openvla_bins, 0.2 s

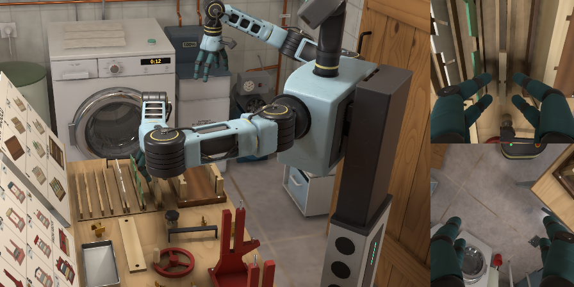R -13 -246 1962, -4 88 48, -54 39 -75, 112, tips 19 -66 131, 19 66 131, -19 66 131, -19 -66 131. L -171 86 1644, -4 87 49, 96 -10 26, 29, tips 19 22 131, 19 -22 131, -19 -23 131, -19 22 131. Base. Camera 955, 4 -88 -48

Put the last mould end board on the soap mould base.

128 128 128 128 128 128 255 128 128 128 128 128 128 128 128 128 128 128 128 128 129 128 128 128 128 66 128 128 128 128 128 128 128 128 128 128 128 128 128 128 128
